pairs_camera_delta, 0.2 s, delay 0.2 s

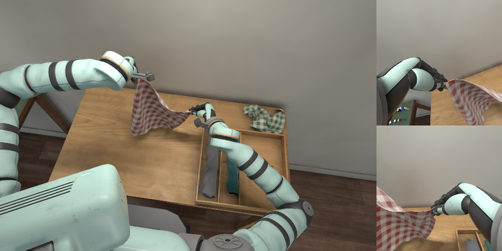R 13 -49 854, -72 -2 69, 43 -80 43, 0, tips 12 38 105, 18 42 106, 3 40 105. L -166 -149 762, 9 38 92, 20 90 -39, 0, tips 12 -42 103, 19 -44 106, 3 -37 104. Base. Camera 985, 3 -47 -88

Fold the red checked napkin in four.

R: position x=-2 y=+6 z=-15 rotation rx=-2.4 ry=+4.8 rz=-9.8 thumb thumb_x=+5 thumb_y=+31 thumb_z=-17 index index_x=-4 index_y=-22 index_z=-12 middle middle_x=+1 middle_y=-11 middle_z=-6 | L: position x=-20 y=+20 z=+9 rotation rx=-0.6 ry=+0.9 rz=+5.1 thumb thumb_x=+5 thumb_y=-25 thumb_z=-15 index index_x=-4 index_y=+22 index_z=-11 middle middle_x=+1 middle_y=+7 middle_z=-4
